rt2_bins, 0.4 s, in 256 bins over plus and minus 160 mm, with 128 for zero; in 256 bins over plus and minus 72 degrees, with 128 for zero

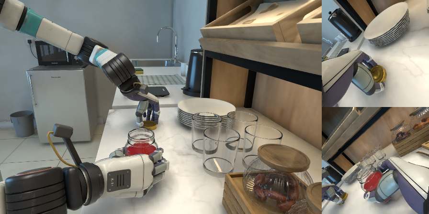R 478 -184 957, 26 93 -24, 96 -27 1, 63, tips 16 6 123, 21 84 123, 4 84 122, -12 83 120, -28 80 107. L 511 78 915, 0 0 -100, -71 -71 0, 52, tips 15 -14 122, 21 -81 123, 4 -82 123, -12 -76 120, -28 -77 107. Camera 460 -606 1204, 13 94 -32, 99 -13 1

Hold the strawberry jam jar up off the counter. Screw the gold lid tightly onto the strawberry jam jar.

0 129 133 145 128 128 128 123 127 128 128 128 128 128 128 128 128 128 128 128 128 128 128 128 127 156 128 128 131 151 128 128 128 128 128 128 128 128 128 128 128 128 128 128 128
